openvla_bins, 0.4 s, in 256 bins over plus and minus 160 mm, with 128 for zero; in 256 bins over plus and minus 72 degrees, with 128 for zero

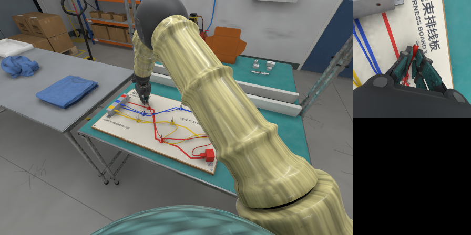R -209 -115 996, -14 49 86, 81 -44 38, 10. Camera 660, 0 -70 -71

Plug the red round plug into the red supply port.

92 132 124 118 105 83 0
